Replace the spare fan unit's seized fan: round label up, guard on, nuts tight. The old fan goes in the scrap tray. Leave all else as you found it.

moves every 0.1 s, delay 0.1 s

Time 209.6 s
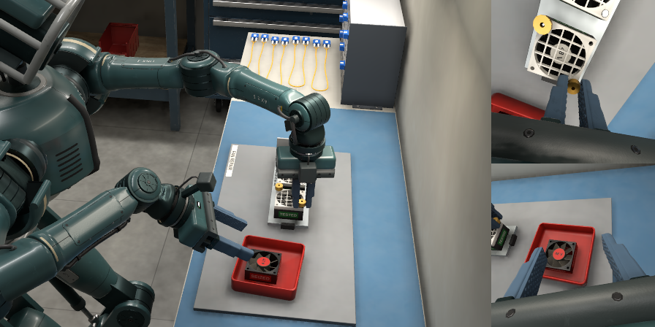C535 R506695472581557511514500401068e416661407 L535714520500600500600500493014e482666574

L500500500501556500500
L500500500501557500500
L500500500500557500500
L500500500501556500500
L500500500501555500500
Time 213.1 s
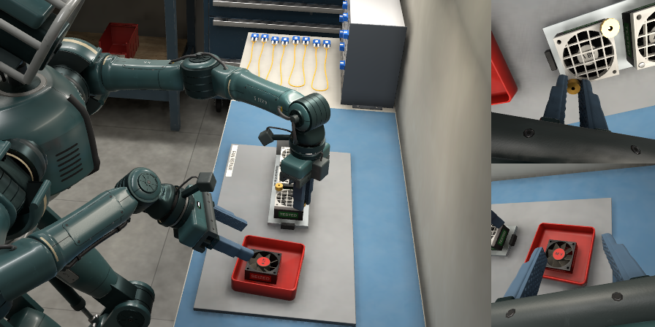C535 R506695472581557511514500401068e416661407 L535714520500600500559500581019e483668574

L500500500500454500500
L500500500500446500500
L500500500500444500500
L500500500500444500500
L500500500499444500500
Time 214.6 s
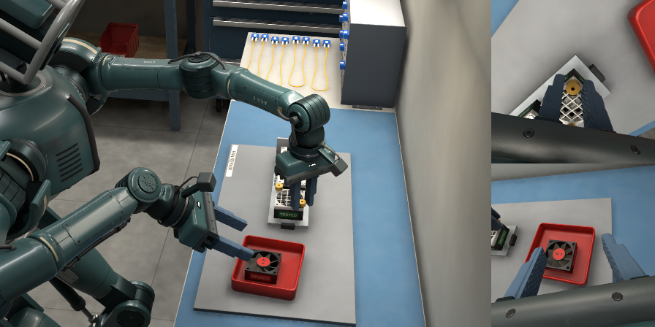C535 R506695472581557511514500401068e416661407 L535714520501600501416501446022e482667573

L500500500500444500500
L500500500500444500500
L500499500500444500500
L500500500500444500500
L499500500500444500500
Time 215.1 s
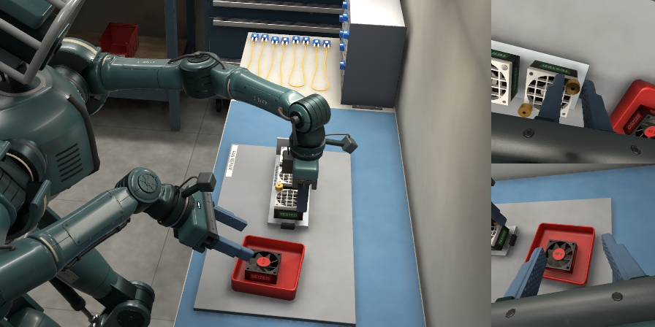C535 R506695472581557511514500401068e416661407 L535714520500600501501501400022e482667573

L500500500500444500500
L500500500500445500500
L500500499500445500500
L500500500500444499500
L500500500499444499500
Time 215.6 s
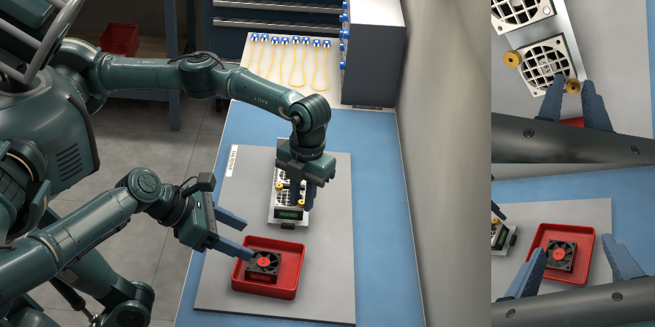C535 R506695472581557511514500401068e416661407 L534714520500600501584501446022e482667573

L500500500499444500500
L500500500499447500500
L500500500500459500500
L500500500500472500500
L500500500500486501500
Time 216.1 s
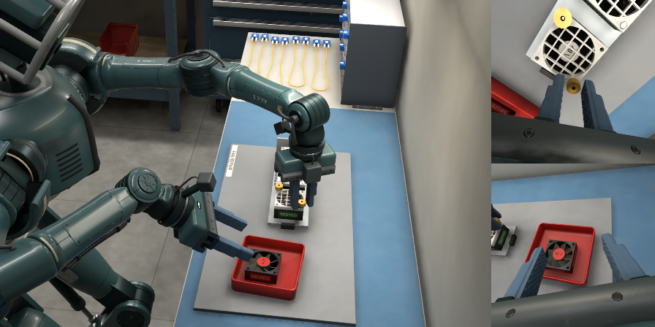C535 R506695472581557511514500401068e416661407 L535714520501600500594499535022e482666574

hold
hold
L500501500500503500478
L500501500500509500500
L500501500500526500500
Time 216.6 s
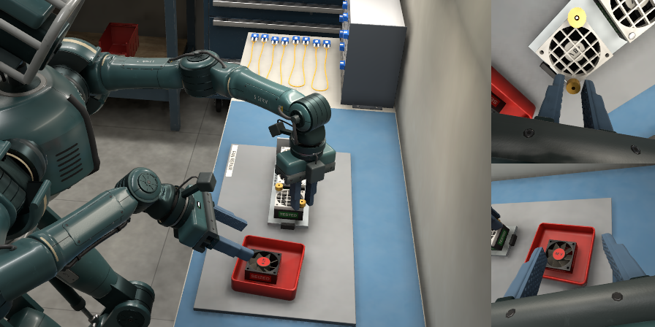C535 R506695472581557511514500401068e416661407 L535714520500600500589500545019e482666573

L499500500500544500500
L499500500500555500500
L500500500500557500500
L500500500500556500500
L500500500500556500500
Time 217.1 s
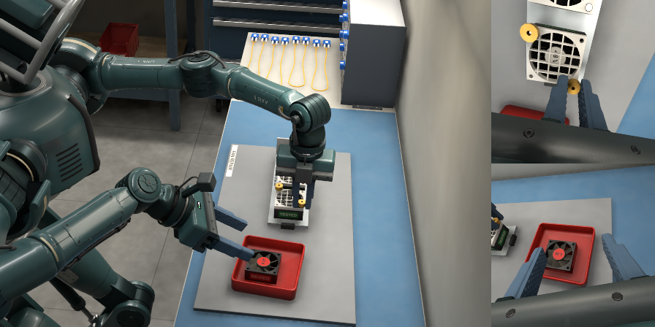C535 R506695472581557511514500401068e416661407 L535714520500600500596500473014e482667573

L500500500500556500500
L500500500500557500500
L500500500500555500500
L500500500499556500500
L500500500499556500500
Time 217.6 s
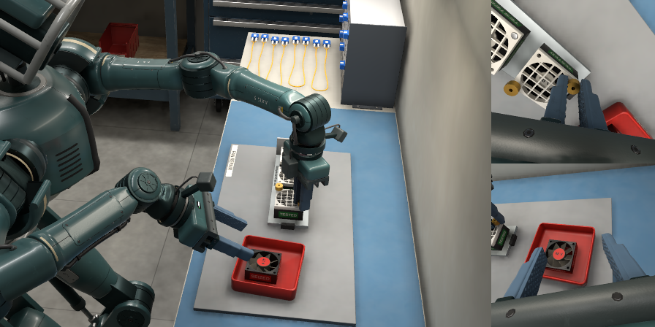C535 R506695472581557511514500401068e416661407 L534714520500600500529500404014e482667573

L500500500500557500500
L500500500500556500500
L500500500500557500500
L500500500500557500500
L500500499500556500500
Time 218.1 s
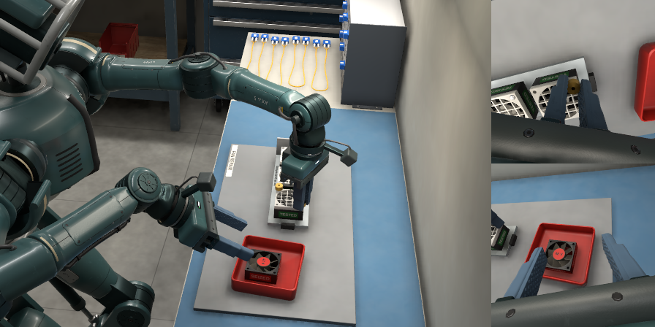C535 R506695472581557511514500401068e416661407 L534714520500600500434500425014e482667573

L500500499500556500500
L500500499500557500500
L500500499500556500500
L500500499500556500500
L499500499500557500500
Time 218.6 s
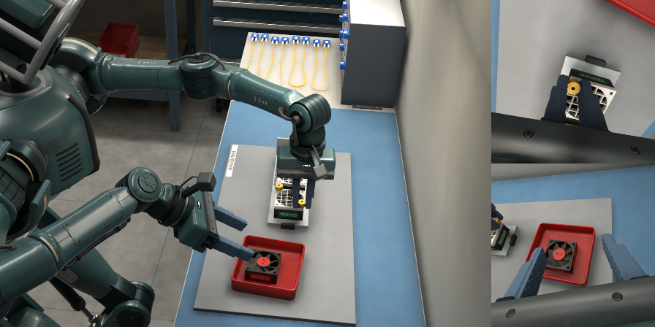C535 R506695472581557511514500401068e416661407 L535714521500600501401500514014e482668573

L499500499500557500500
L499500499500557500500
L499500499500554500500
L499500500500542500500
L499500500500528501500
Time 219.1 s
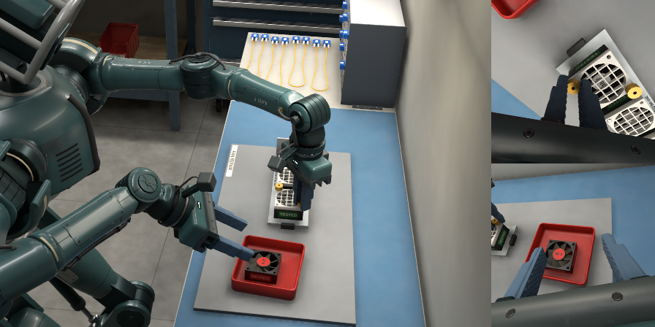C535 R506695472581557511514500401068e416661407 L535714520501600501458500591014e483668574

L499500500500520501500
L499500500500519500500
L499500500500519500500
L499500500500521500500
L499500500500533500500
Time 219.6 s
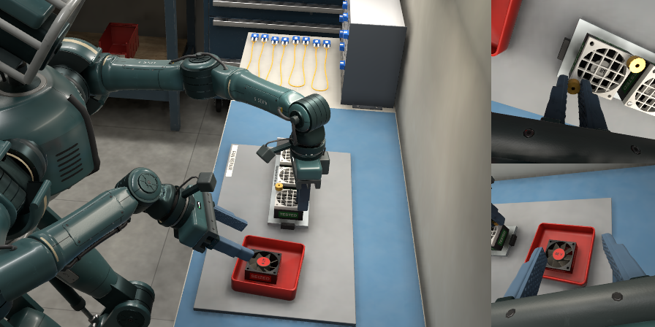C535 R506695472581557511514500401068e416661407 L535714520501600500499500600014e483668574

L499500500500544500500
L499500500500540500500
L499500500500528500500
L499500500500514500500
hold
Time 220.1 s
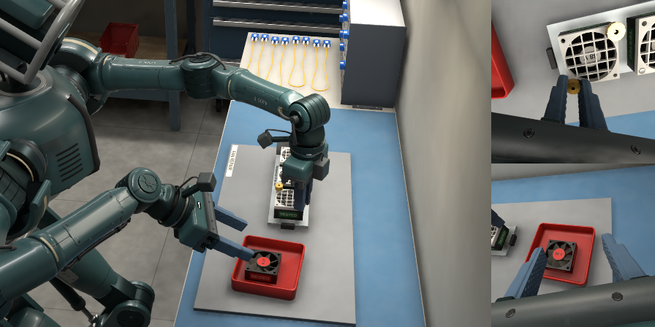C535 R506695472581557511514500401068e416661407 L535714520501600500556500583014e483668574

hold
L499500500500494501510
L499500500500486501508
L500500500500470500500
L500501501501454500500
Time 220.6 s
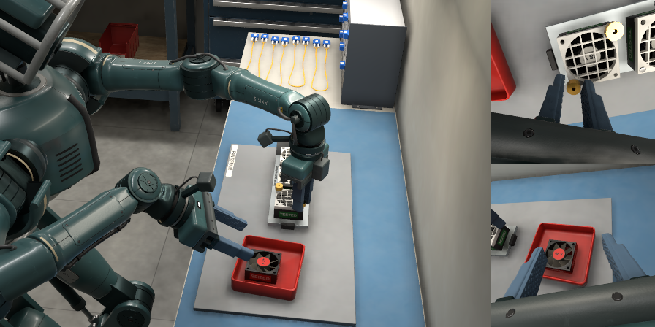C535 R506695472581557511514500401068e416661407 L534714520500600500552500585023e483668574

L500500501501446500500
L500500500500445500500
L500500500500444500500
L500500500500444500500
L500500500500444500500
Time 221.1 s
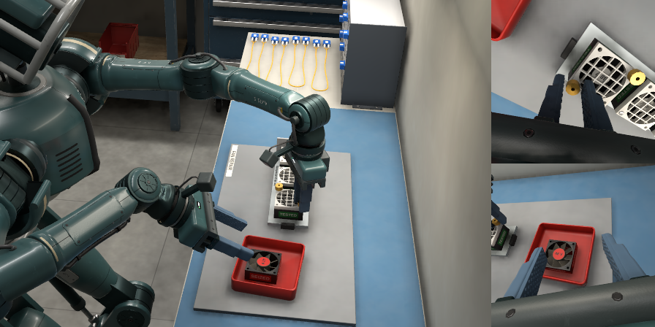C535 R506695472581557511514500401068e416661407 L534714520500600501466499594022e482668574

L500500500500444500500
L500500500500445500500
L500500500500444500500
L500500500500444500500
L500500500500444500500
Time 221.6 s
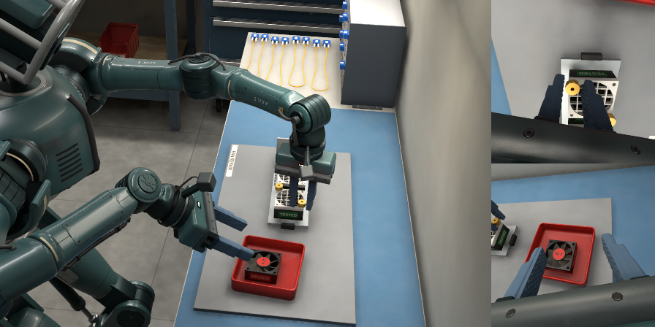C535 R506695472581557511514500401068e416661407 L534714520499600501403499522022e482668573

L500500500500444500500
L500500500500444500500
L501499500500444500500
L500499500500445500500
L500500500500445500500
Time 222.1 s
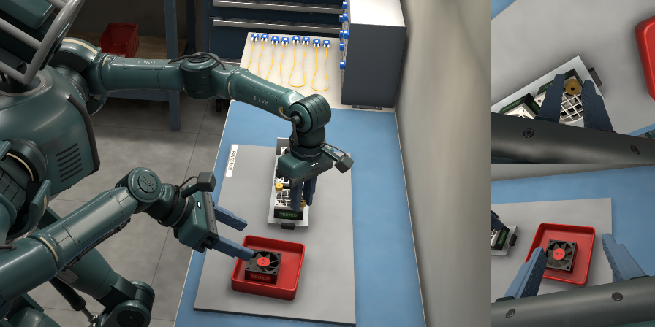C535 R506695472581557511514500401068e416661407 L534714520499600500429500430022e482668574

L500500500500445500500
L500500500500445500500
L500500500500444500500
L500500500500444500500
L500500500500444500500
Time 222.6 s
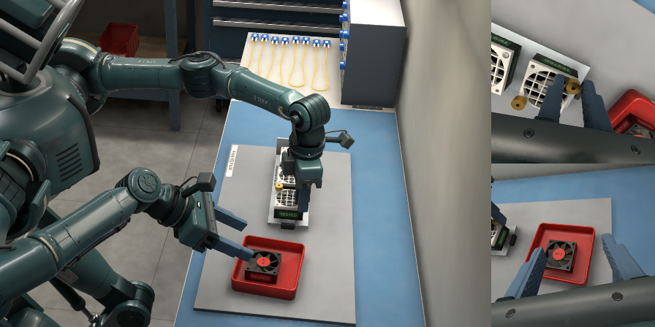C535 R506695472581557511514500401068e416661407 L534714520500600500519500402022e483667574

L500500500500444500500
L500500500500444500500
L500500500500444501500
L500500500500444501500
L500500500500444500500
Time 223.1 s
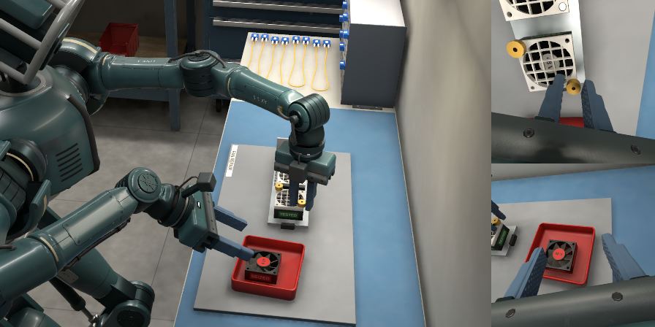C535 R506695472581557511514500401068e416661407 L534714520500600500593500463022e482667574

L500500500500447500500
L500500500500458500500
L500500500500473500500
L500500500500486500500
hold
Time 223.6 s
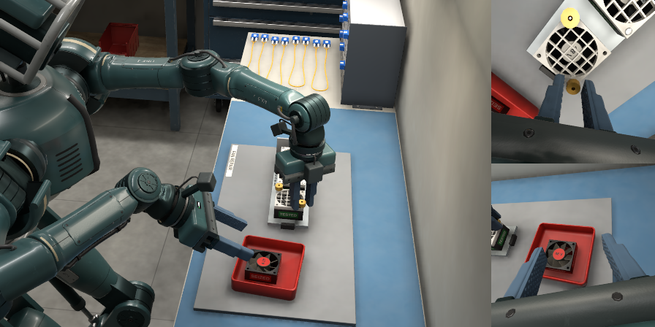C535 R506695472581557511514500401068e416661407 L535714520500600500591500542022e482666574

hold
hold
L500500499500503500478
L500500499500509500500
L499500499500527500500
